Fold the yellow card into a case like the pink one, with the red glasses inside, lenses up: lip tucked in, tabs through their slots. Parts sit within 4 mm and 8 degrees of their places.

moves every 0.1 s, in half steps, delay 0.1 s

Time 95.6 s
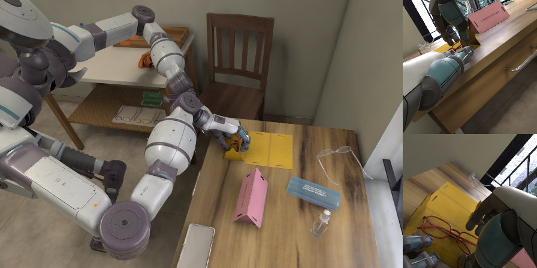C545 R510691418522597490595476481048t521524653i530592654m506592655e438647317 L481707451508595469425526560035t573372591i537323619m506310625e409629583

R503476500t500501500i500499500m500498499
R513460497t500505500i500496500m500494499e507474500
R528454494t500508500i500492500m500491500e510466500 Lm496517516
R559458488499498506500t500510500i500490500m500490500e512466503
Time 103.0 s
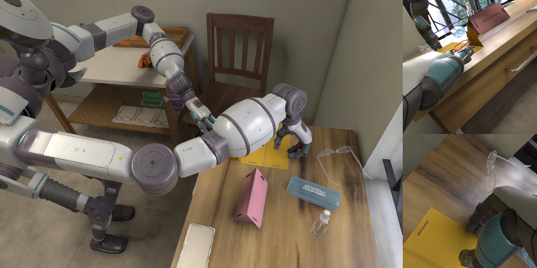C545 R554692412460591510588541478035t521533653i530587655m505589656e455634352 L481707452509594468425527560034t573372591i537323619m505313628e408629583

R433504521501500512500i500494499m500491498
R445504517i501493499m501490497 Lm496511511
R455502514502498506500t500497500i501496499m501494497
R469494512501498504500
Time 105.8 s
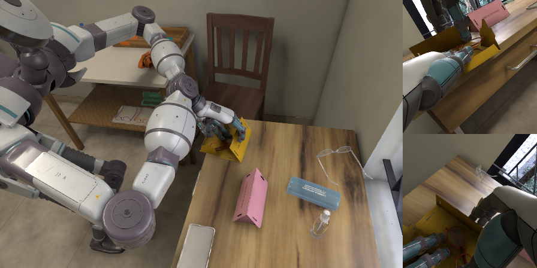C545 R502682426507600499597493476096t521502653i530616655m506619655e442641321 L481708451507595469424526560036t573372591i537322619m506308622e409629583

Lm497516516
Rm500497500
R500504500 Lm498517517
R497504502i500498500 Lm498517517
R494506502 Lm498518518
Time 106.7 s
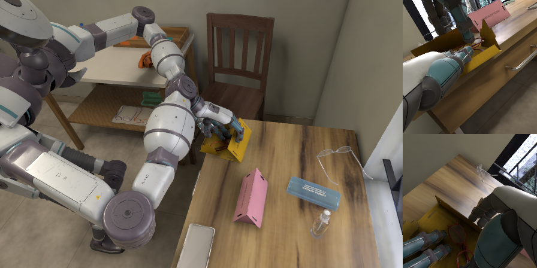C545 R501683426507600499597493476094t521500653i530615655m506616655e442642321 L481708451508595469424526560036t573372591i537322619m506309623e409630583

Lm497520519
Ri500499500
Lm497521519
R498504501 Lm498521519
R498506501 Lm498521519
R498504501
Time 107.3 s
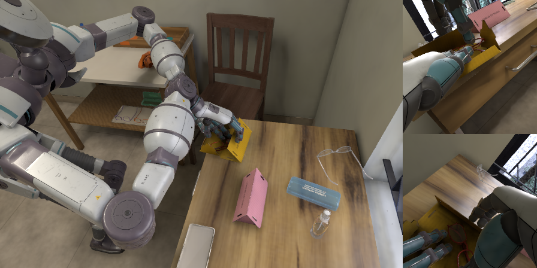C545 R500683426507600499597493476094t521500653i530615654m506616655e442642321 L481708451508595469425527560035t573372591i537322619m506309624e409630583

Lm498521520
L496520501
hold
R504502499t500497500i500503500m500503500 Lm498522520
R507502500500500497500
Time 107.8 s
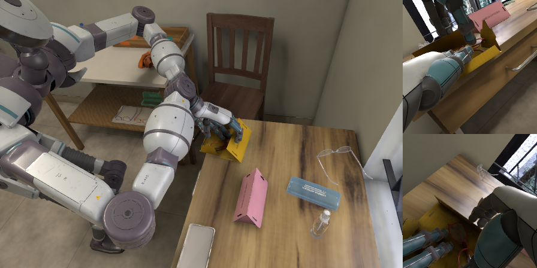C545 R500684426507600499597493476094t521500653i530615654m506616655e442642321 L481708451508595469425527560035t573372591i537322619m506310625e409629583

R512502499498502494500i501504500
R513502497497502490500t500497500i501505500m500504500
R513502497496502488500m500503500
R513502497496502488500t500495500i500506500m500505500
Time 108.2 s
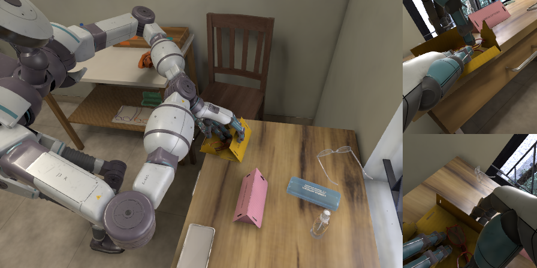C545 R501684426510600498596490475101t521497653i530619654m506618655e442642322 L481708451508595469425527560035t573372591i537322619m506310625e409629583

R513502497497502490500t501498500i500503500m500502500 L494520502
R512506499498502491500t501496500i499503500m500505500
R510510500498502491500i499500500m500503500
R510514500498502491500t500495499i500503500m500506500e502500506 Lm498522520
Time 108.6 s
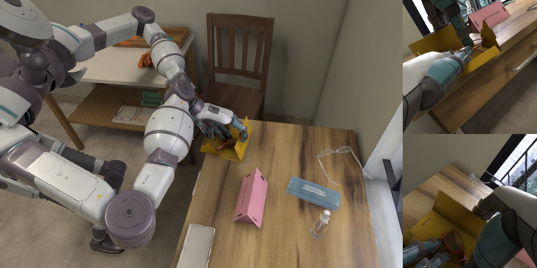C545 R505684425518598495595481474113t521492653i530627654m506624655e442642322 L481708451508595469425526560035t573372591i537322619m506310625e409629583

R509514498497502492500t500496499i500503499
R508512497498502494500i500503499
R509510496
R514508492
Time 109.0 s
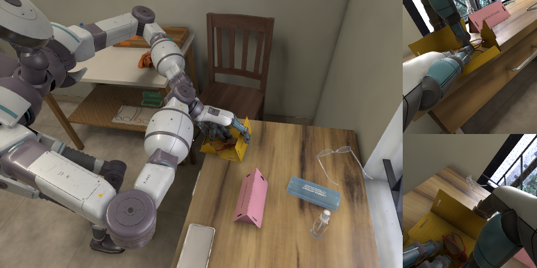C545 R506686425524597493593475473119t521487652i530629654m506630655e442643322 L481708451508595469425526560035t573372591i537322619m506310625e409629583

R516504488
R517502487i500502499
R517502487i500501500
R520502487499500498500 Lm497523520
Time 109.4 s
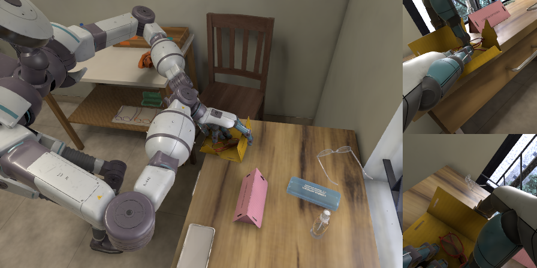C545 R509687422524597493593475473119t522486652i530629654m506630655e442643321 L481708451508595469425526560035t573372591i537322619m506310625e409629583

R517502487
R513502490
R508502494
hold
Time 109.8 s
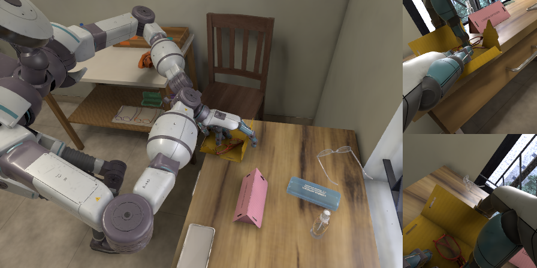C545 R512687420525597493593474473119t522486652i530630653m506630655e441643320 L481707451508595469425526560035t573372591i537322619m506311626e409629583

R503502500 L496520501m498522519
hold
Lm498521519
R501498502 L494522502
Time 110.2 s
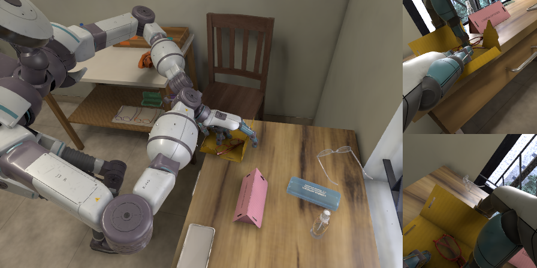C545 R513687420525597493593474473119t522486652i530630653m506630655e441643320 L482707451508595469425526560034t573372591i537322619m506311627e409629583

R498490501e503488500
R498476501500504500500t500503501i500493501m500497500e507482502 L494520502
R497462500501508502500t500507501i500490501m500494499e511480511 Lm498521519
R493454500500514503500t500509502i500489501m500491500e515482516
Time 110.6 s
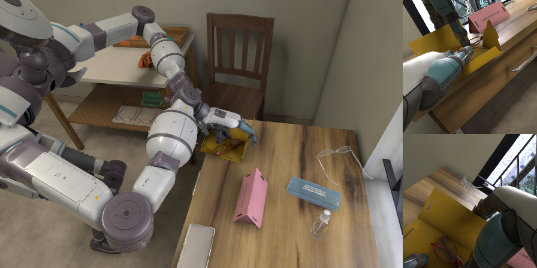C545 R512683420525597493592474471118t522488652i530625654m506628655e441641320 L481707451508595469425526560035t573372591i537322619m506311626e409629583

R488454501497520502500t500510500i500490500m500490500e520482530 Lm498520518
R482464503497528502500t499510500i500490500m500489500e523488540
R478476504496532505500t499510500i500489500m500489500e526486548
R475488507496534505500t500510500i500490500m500489500e532448546
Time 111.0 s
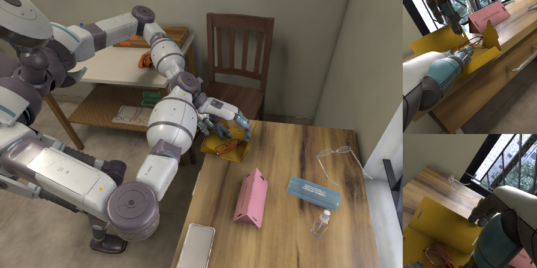C545 R509675420522597488587475457091t521501653i530611655m506614654e445638325 L481707451508595469424526560035t573372591i537322619m506311626e409629583

R473494508496532505500t500510500i500489500m500490500e537390542
R472496506496532505500t500510500i500490500m500490500e536354548
R472504503495536506500t500510500i500490500m500490500e530356555
R474512505495538506500t500509500i500495500m500490500e524380567
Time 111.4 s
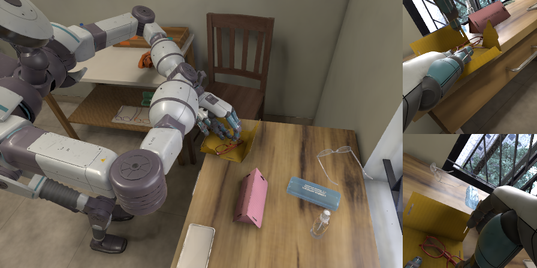C545 R503673421517597483577477441068t521512653i530599655m506603654e452620333 L481707451508595469425526560035t573372591i537322619m506311626e409629583

R478522507496536505500t500508500i500496500m500495500e518416567 L496520501
R482526506496530505500t500502500m500496500e513444560
R489524506498522504500t500503500e508468544 Lm497519517
R494514505500514503500i500498500e505480529
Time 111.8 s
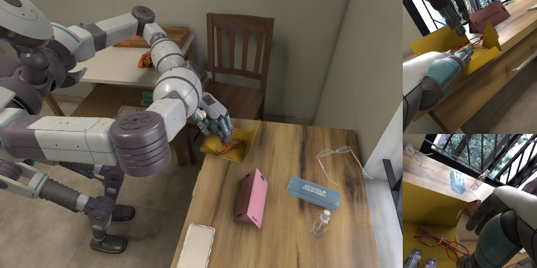C545 R498677421509597477561477425051t521522654i529592655m506594654e456601346 L481707451508595469425526560035t573372591i537322619m506311626e409629583

R497508502500508503500t500500499i501500500
R500504500t500501500i500501500
Ri500501500
hold
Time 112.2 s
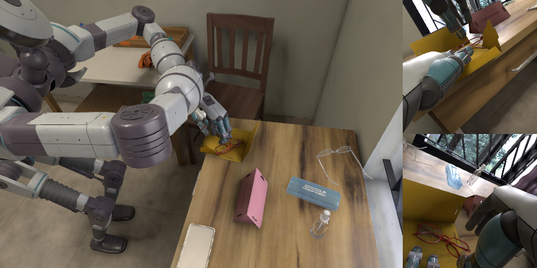C545 R497679422506597476556477420049t521523653i530592655m506592654e456599350 L481707451508595469425526560035t573372591i537322619m506311626e409629583

R502504499
R505510496e500492503 Lm498518516
R508520491e498482501
R510528487500498500500e498476504
R511538484e498472507
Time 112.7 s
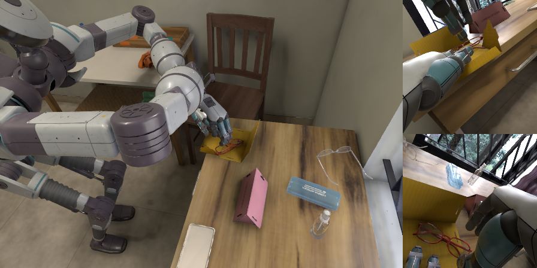C545 R497680421506597476556477421048t521524653i530592655m506592654e456597350 L481707451508595469425526560035t573372591i537322619m506311626e409629583

R509538488e500478513 Lm497518516
R507536492e501492512 Lm497517516
R503532498e503512508
R503520500e502512503
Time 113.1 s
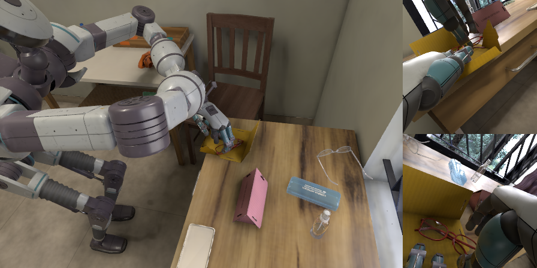C545 R499688419506597476557477421048t521524653i530592655m506592654e456594352 L481707451508595469424526560035t573372591i537322619m506311626e409629583

R500512500
hold
hold
Rt500503500i500497500m500498500
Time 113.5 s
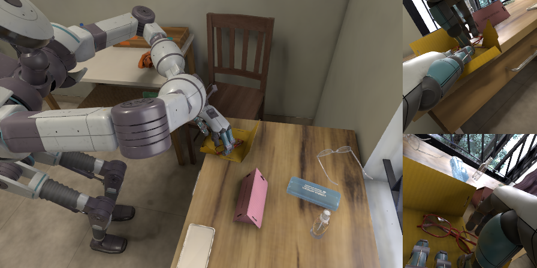C545 R499690418507597476557477421048t521524653i530592655m506592654e456595352 L481707451508595469425526560035t573372591i537322619m506310625e409629583

Rt500507500i500494500m500494500 Lm498518517
Rt500510500i500491500m500491500
Rt500511500i500490500m500490500
Rt500500499i500499500m500499500
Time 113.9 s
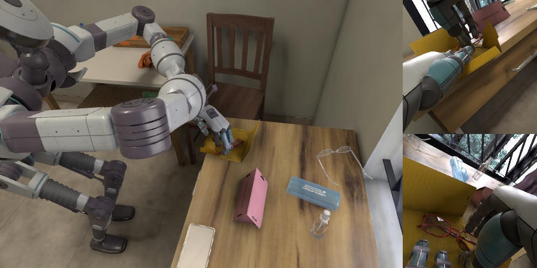C545 R499690418507597476557477421036t521530654i530586655m506586655e456595352 L481707451508595469424526560035t573372591i537322619m506310626e409629583

Rt500504498i500499499m500500499
Rt501506498i500498499
Rt500507499i500497499m500498499
Ri500496499
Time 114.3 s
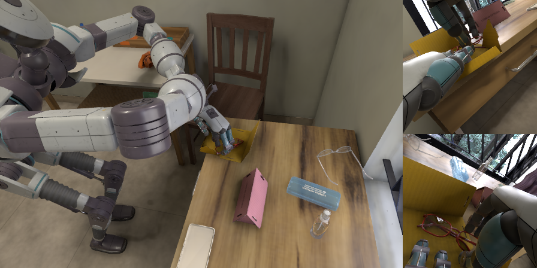C545 R499691418507597476557477421036t521530653i530586655m506586655e456595352 L481707451508595469424526560035t573372591i537322619m506310626e409629583

Rt500505499
hold
R503500500
R503492500
R501478502
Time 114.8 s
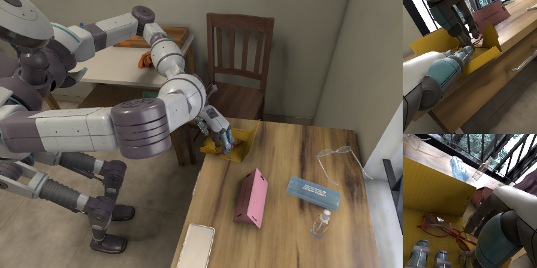C545 R499690418507597476557477421036t521530653i530585654m506586654e456595352 L481707451508595469424526560035t573372591i537322619m506310626e409629583

R500460500 L496518501
R502446499e492462493 Lm497518518
R503438500500498500500 L496516501
R504440502500492500500e488452491
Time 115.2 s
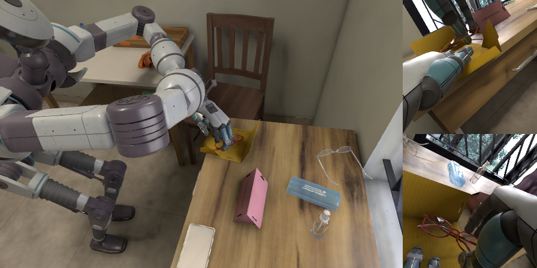C545 R499683418507597476557477421036t521530653i530585654m506586654e455591351 L481707451508595469424526560035t573372591i537322619m506310626e409629583

R506454501498484501500e485442494 L499518498m497518517
R508470501498476501500e482436493 L503518498507498512500m497519517
R511486504501468502500e482452483 L508518494507496512500m497519517
R514492505501462502500e484470472 L517518489507494512500m497518516
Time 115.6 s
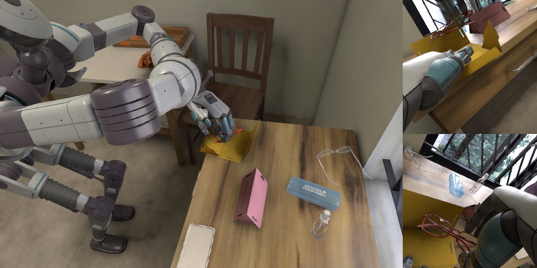C545 R500673419509597477565477428036t521530653i530585654m506586654e453580350 L482707451508595469424526560034t573372591i537322619m507312628e409629583

R515498503500460500500 L526522485507494512500m496516514
R517500502502460499500e488504454 L534522482508492514500m495515513
R515500503502460499500 L535524480508490514500m494513512
R517498502503460500500 L535524480508490514500m493513511
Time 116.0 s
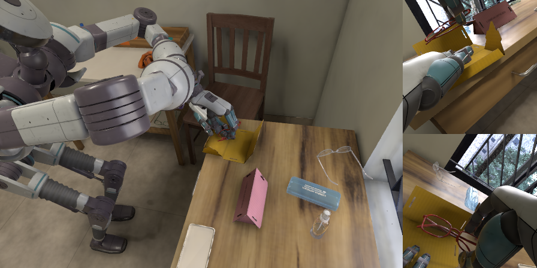C545 R502671420515597480582477448036t521530653i530585654m506586654e450576343 L486706449510594468423527557033t573372591i537322619m509315631e412631580

R515498503503462500500 L534522482507492515500m492512511
R514498502502466499500 L529522485507492515500m492512511
R510500500500474500500e486494468 L521522489m492511510
R508502501501484502500e490494480 L515522493508494514500m492511510
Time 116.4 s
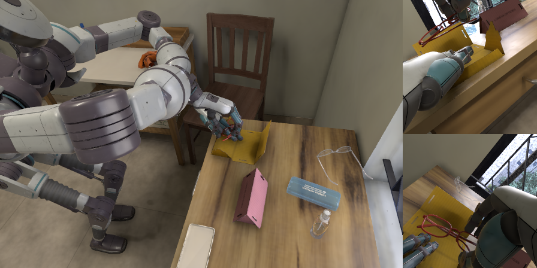C545 R505670421519597485592477469036t521530653i530585654m506586654e446575334 L492707446511594469420527554033t573372591i537322619m508314630e417634577

R504502502503492500500 Lm492511510
Lm492510509
L502518499m493510509
R504502499
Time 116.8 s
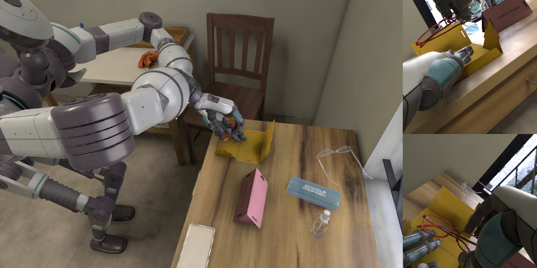C545 R506670421521597487595477479036t521530653i530585654m506586654e445575331 L495707444512595470419527552034t573372591i537322619m506312628e418634575

Lm493509509
Lm494509508
hold
R504502499 Lm494509509
